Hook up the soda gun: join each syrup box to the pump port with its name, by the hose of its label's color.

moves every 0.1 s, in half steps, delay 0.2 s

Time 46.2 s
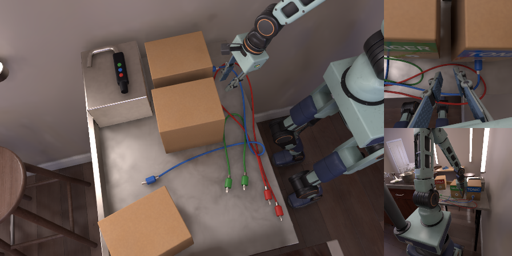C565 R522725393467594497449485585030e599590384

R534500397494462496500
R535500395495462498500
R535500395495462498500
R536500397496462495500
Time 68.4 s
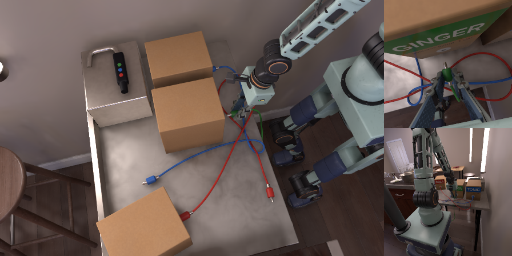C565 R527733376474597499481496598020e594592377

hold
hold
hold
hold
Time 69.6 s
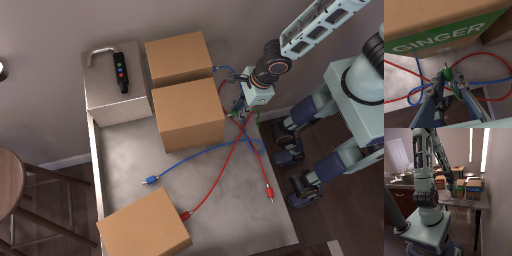C565 R527733376474597499481496598020e594592377

hold
hold
hold
hold
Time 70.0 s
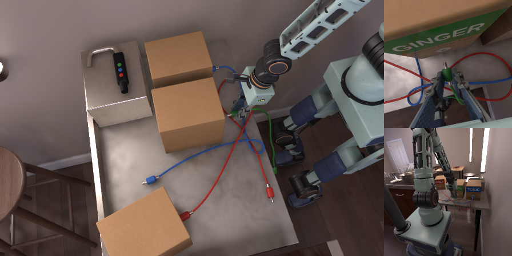C565 R527733376474597499481496598020e594592377

hold
hold
hold
hold
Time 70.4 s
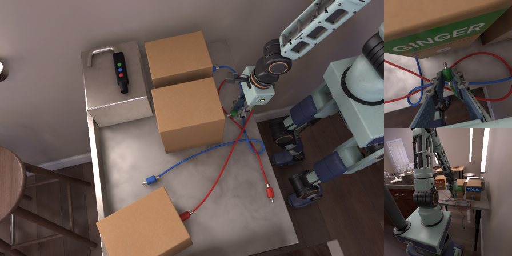C565 R527733376474597499481496598020e594592377

hold
hold
hold
hold
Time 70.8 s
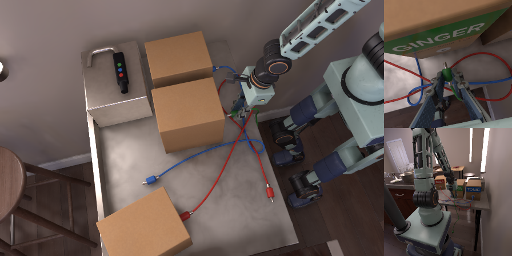C565 R527733376474597499481496598020e594592377

hold
hold
hold
hold
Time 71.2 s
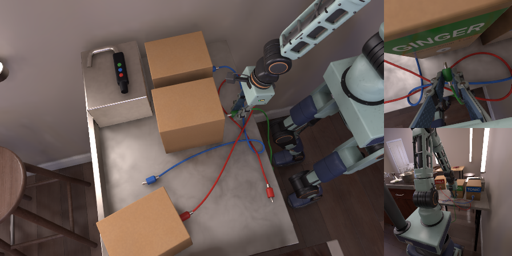C565 R527733376474597499481496598020e594592377

hold
hold
hold
hold
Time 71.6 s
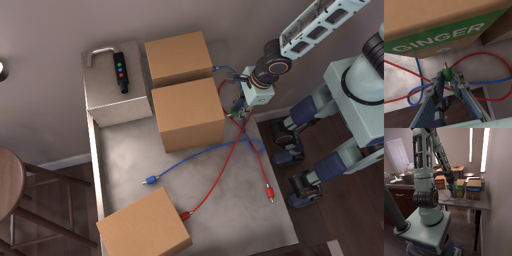C565 R527733376474597499481496598020e594592377

hold
hold
hold
hold
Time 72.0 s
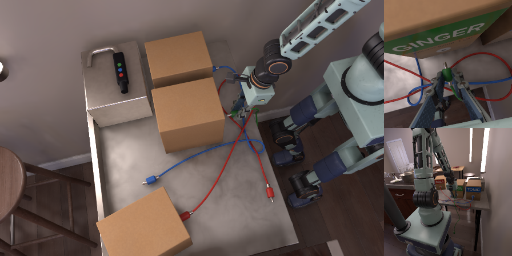C565 R527733376474597499481496598020e594592377

hold
hold
hold
hold
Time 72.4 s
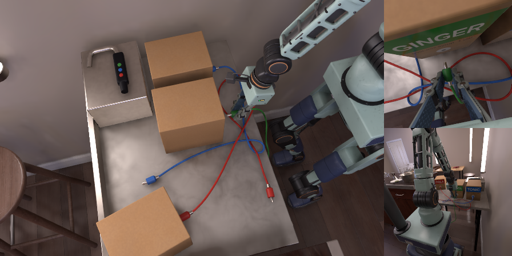C565 R527733376474597499481496598020e594592377

hold
hold
hold
hold
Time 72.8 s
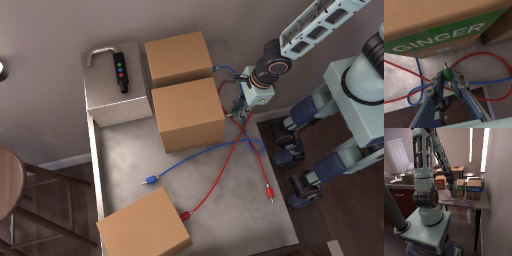C565 R527733376474597499481496598020e594592377

hold
hold
hold
hold
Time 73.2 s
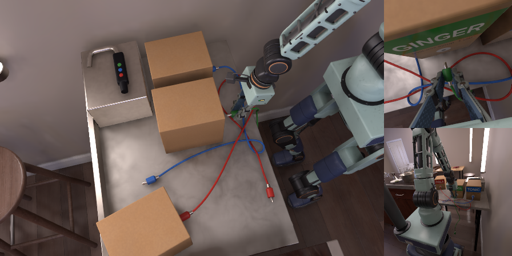C565 R527733376474597499481496598020e594592377

hold
hold
hold
hold
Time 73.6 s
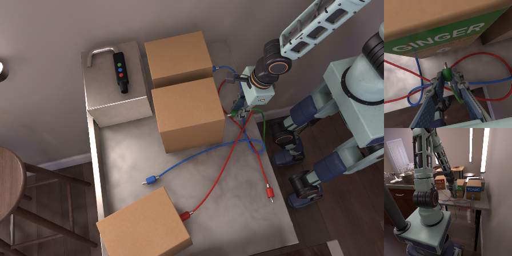C565 R527733376474597499481496598020e594592377

hold
hold
hold
hold
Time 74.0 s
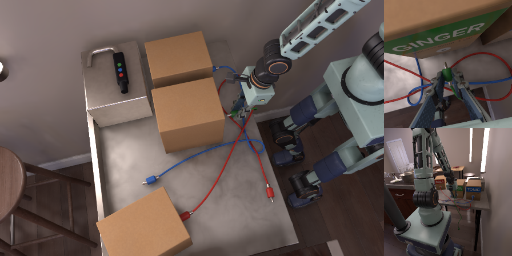C565 R527733376474597499481496598020e594592377

hold
hold
hold
hold
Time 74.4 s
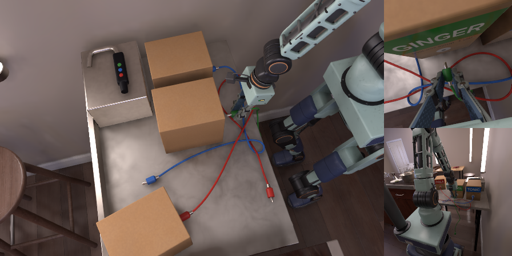C565 R527733376474597499481496598020e594592377

hold
hold
hold
hold
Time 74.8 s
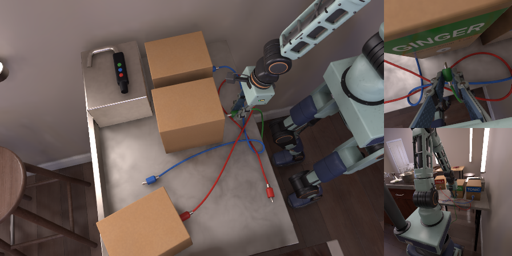C565 R527733376474597499481496598020e594592377

hold
hold
R485498501499500498500
R472498504
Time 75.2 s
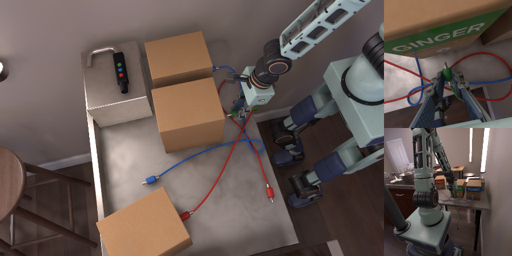C565 R527733376474597499481496598020e594592377

R471500502
R480500497
R483498496
R481498496
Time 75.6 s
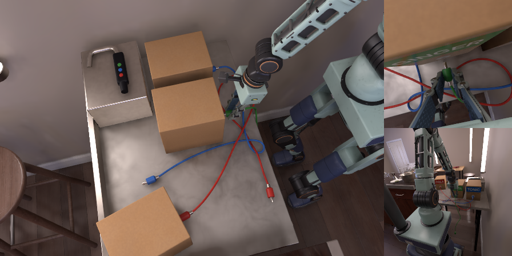C565 R522733376475597498481497598020e590593377

R480500497
R477500496
R463496493
R452496492
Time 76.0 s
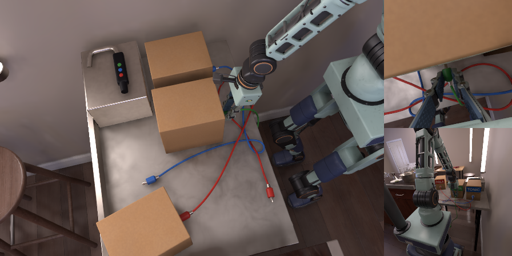C565 R519733375475597499481497598020e588594377

R457496493
hold
hold
hold
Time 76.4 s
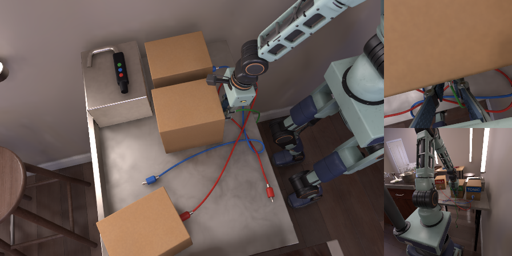C565 R516733375478598499481497598019e585596375

hold
hold
hold
hold
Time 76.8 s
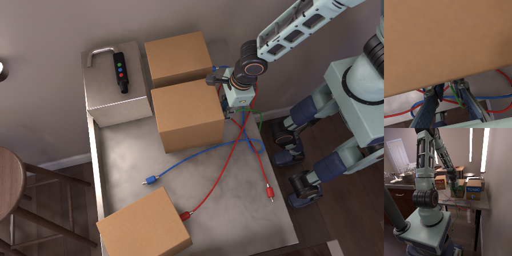C565 R516733375479598499481497598019e585596375

hold
hold
hold
hold
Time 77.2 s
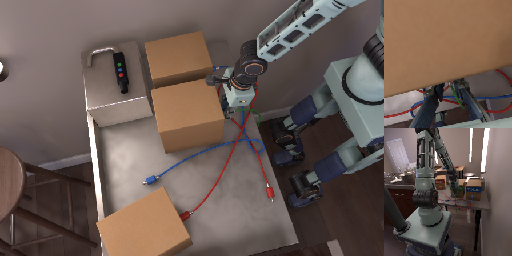C565 R516733375479598499480497598019e585596375

hold
hold
R479498495
R490500495
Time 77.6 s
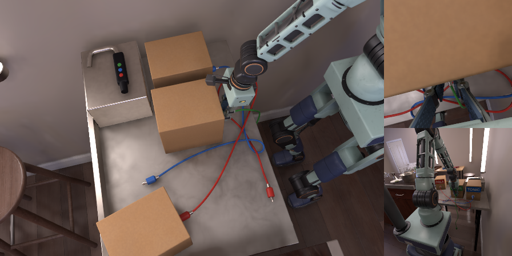C565 R516733375479598499480497598019e585596375

R499500496
R505500496
R505500496
hold
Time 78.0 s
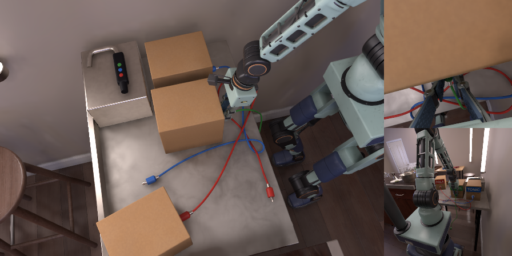C565 R516733375475597499481496598019e587595376

hold
hold
hold
hold
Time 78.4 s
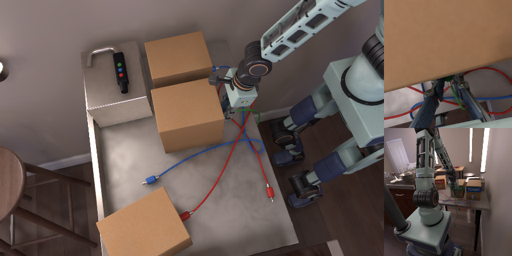C565 R516733375475597499481496598019e587595376

hold
hold
hold
hold
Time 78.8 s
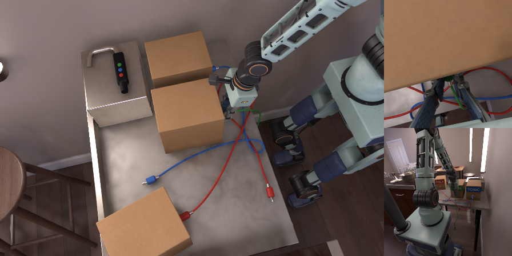C565 R516733375475597499481496598019e587595376

hold
hold
hold
hold
